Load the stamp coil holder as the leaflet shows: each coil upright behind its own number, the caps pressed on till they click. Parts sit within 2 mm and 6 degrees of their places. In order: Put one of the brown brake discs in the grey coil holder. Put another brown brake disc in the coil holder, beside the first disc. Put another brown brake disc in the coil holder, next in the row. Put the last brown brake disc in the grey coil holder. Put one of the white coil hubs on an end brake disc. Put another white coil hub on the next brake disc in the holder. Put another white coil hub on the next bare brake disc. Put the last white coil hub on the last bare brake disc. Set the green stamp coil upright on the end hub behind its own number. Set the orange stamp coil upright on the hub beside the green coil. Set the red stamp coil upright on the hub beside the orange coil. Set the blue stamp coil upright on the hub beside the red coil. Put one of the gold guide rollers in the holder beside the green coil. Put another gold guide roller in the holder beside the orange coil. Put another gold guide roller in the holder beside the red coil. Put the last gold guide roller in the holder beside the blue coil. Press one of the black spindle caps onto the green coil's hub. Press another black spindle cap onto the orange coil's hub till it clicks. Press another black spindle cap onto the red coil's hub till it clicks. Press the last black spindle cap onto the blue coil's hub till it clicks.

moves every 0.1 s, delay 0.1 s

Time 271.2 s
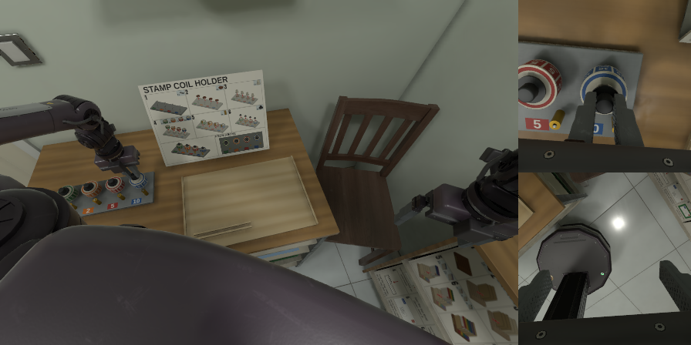C558 R586613284500600500593500462110e619514224 L390667350500600500597500523016e382554290 E522558

L501502499
L501503499
L500503499
L500503499
L500503499
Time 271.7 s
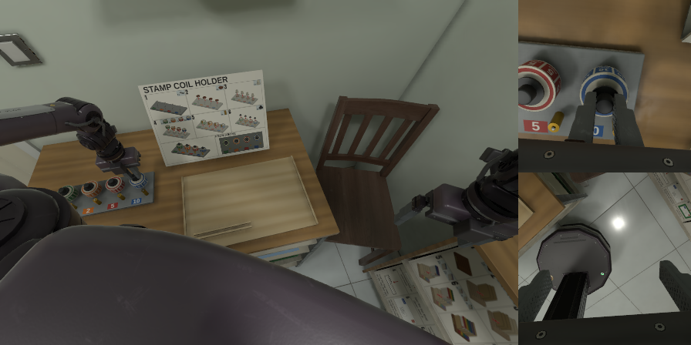C558 R586613284500600500593500462110e619514224 L390669350500600500597500523016e382554291 E522558

L501503498
L501505498
L501507498
L501507499
hold
